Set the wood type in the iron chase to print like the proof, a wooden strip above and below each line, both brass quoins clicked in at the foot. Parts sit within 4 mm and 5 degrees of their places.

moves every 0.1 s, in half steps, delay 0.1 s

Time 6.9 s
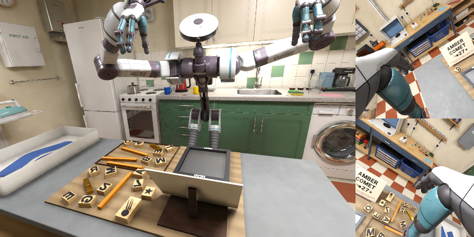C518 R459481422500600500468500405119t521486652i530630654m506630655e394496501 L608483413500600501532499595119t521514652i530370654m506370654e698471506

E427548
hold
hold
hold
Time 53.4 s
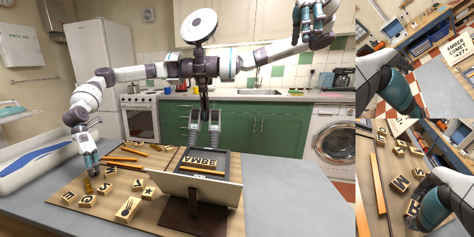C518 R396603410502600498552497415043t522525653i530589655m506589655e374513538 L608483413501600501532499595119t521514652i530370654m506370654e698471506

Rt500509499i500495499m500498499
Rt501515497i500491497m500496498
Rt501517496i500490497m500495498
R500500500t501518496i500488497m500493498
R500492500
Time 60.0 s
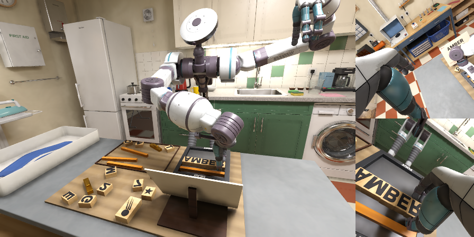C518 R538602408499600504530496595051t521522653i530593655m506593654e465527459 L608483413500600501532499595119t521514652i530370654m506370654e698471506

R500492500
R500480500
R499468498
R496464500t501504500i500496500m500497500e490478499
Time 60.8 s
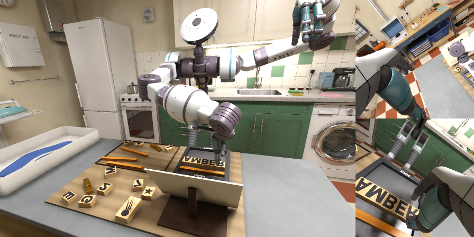C518 R534594410498600504531497595036t521530653i530585655m506586654e456522460 L609483413500600501532499595119t521514652i530370654m506370654e698471506

R410488532501506497500t500502500i500495500m500495500e403490532
R402492539502504499500t500498500i500498500m500499500e398492539
R401494540502504499500t500503499i500497499m500498500e402492541
R402494539502506499500t500499500i500499500e405494547
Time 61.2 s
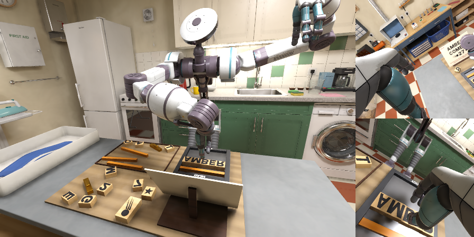C518 R516592417500600504535496594027t521534653i530580655m506581654e435520468 L608483413500600501532499595119t521514652i530370654m506370654e698471506

R402494539502506499500t500499500m501500500e409494551
R401496540502504499500t500505499i500496499m500498499e413496553
R401498540503504501500t501513497i500491497m500496498e418494555
R401500540503506501500t501517496i500490497m500494498e422494557
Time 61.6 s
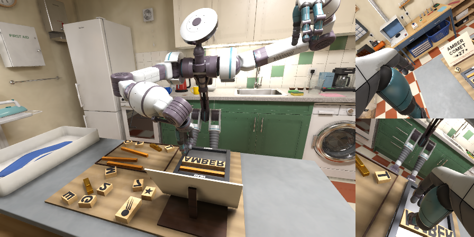C518 R498591424501600504538496592024t521535653i529578655m506580654e421519476 L608483413500600501532499595119t521514652i530370654m506370654e698471506

R401500540500506500500t500496501i500505501m500501501e426492560
R401500540500504500500t499491503e427494566
R402500539502504499500t499490503e435496564
R402502539503506501500e440496564
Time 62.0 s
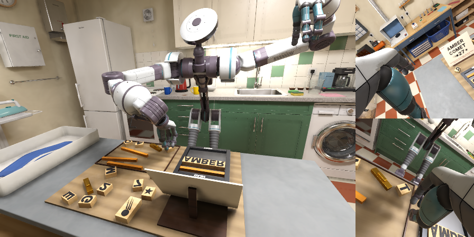C518 R477591433501600504541496591018t522540652i530577654m506578654e405518489 L608483413500600501532499595119t521514652i530370654m506370654e698471506

R402504539503506501500e441494567
R401506540500504500500e446494567
R401506540500504500500e449494568
R402506541501504502500e453496568
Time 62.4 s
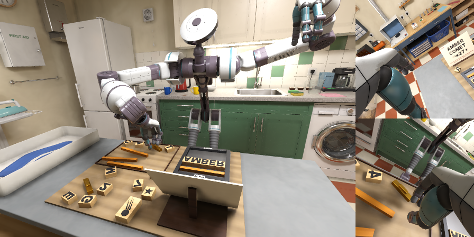C518 R457591441502600504545495589023t521537653i530580654m506579654e392516504 L608483413500600501532499595119t521514652i530370654m506370654e698471506

R405508539503506501500e458498567
R414508535502506499500e466496558
R429512529
R449514519501504502500
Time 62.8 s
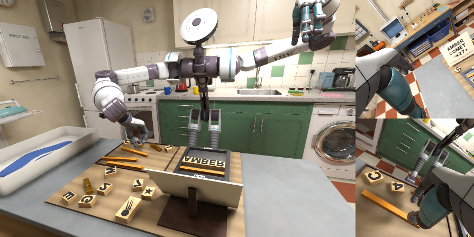C518 R435593450503600505548494587023t521536653i530580654m506579654e382516520 L608483413500600501532499595119t521514652i530370654m506370654e698471506

R470518512
R485518506
R494510501500502500500
hold
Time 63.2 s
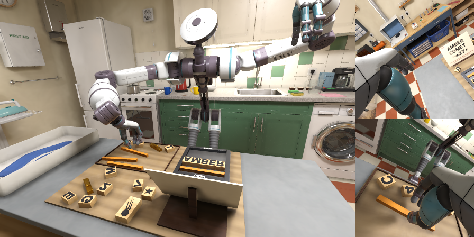C518 R430596453502600505550494587023t521536653i530580654m506579654e381517523 L608483413500600501532499595119t521514652i530370654m506370654e698471506

hold
hold
hold
R503510501500498500500
R503522501501496502500t500502500i500499500m500499500
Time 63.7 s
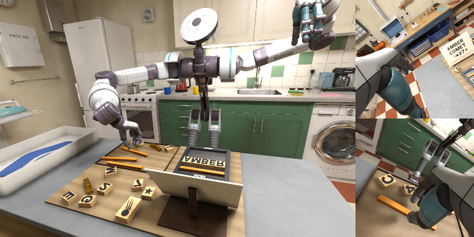C518 R430596453502600505550494586023t521536653i530580654m506579654e381517523 L608483413500600501532499595119t521514652i530370654m506370654e698471506

R503536501t500506500i500496500m500495500
R500540500e505510493
R500532500t500505500i500496500m500495500
R500514500t500504500i500496500m500495500
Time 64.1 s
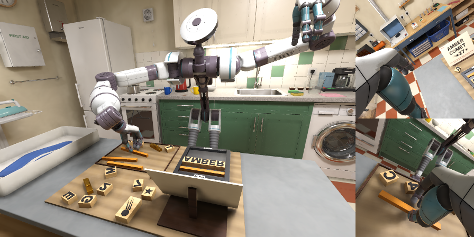C518 R430604453502600506549494587014t521542653i529576654m506575654e382520521 L608483413501600501532499595119t521514652i530370654m506370654e698471506

R501506502t500499500i500496500m501500500
R500502500t500504498i500499499m500499499
Rt501512496i500496498m500497498
Rt502518495i500492497m500495498
